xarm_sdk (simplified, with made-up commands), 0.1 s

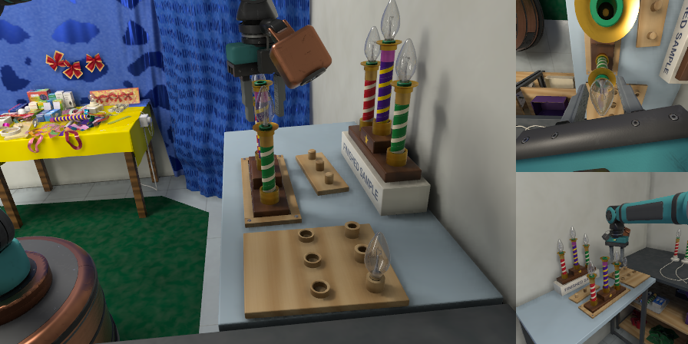R 799 -214 207, 0 0 -100, 97 23 0, 45. Camera 739 -896 430, 5 89 -45, 99 -9 -6
arm.set_servo_cartesian([799.2, -214.3, 206.5, -180.0, -0.2, 103.4])
arm.set_gripper_position(350)

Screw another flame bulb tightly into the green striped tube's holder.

arm.set_servo_cartesian([799.1, -214.3, 206.0, -179.9, -0.2, 103.3])
arm.set_gripper_position(403)
